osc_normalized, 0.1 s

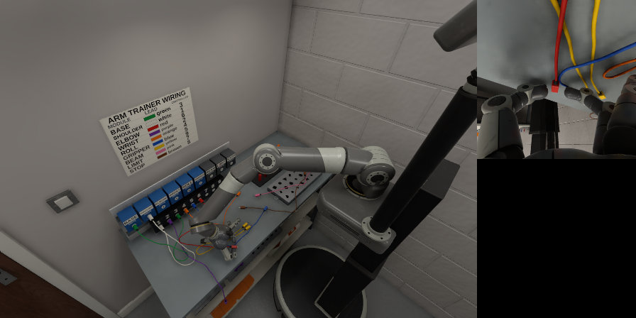R 370 425 14, -27 -42 -86, 74 -67 9, 27, tips 0 -27 159, 30 125 157, 0 24 160, -30 125 157. Base. Camera -53 759 1084, 56 -49 -67, -68 -74 -2

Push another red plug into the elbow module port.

[0.000, 0.000, 0.000, 0.000, 0.000, 0.000, 0.66, 0.000, 0.000, 0.000, 0.000, 0.000, 0.000, 0.000, 0.000, 0.000, 0.000, 0.000, 0.000, 0.000, 0.000, 0.000]
